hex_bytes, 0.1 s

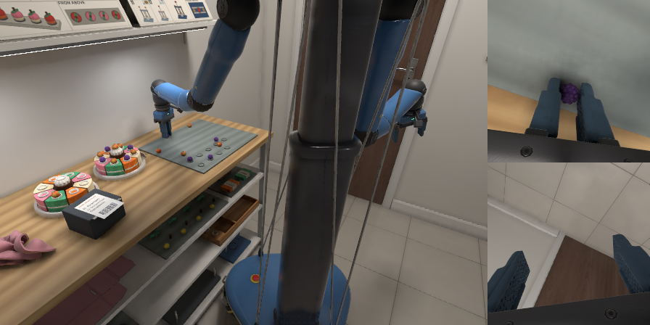R 687 508 1088, 28 93 23, -96 29 -1, 94. L -369 577 1249, 0 100 0, -36 0 -93, 21. Base. Camera 603, 0 51 86, 100 0 0

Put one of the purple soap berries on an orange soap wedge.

8008008008008008000007FF7FF7A3800800800D5A800800800
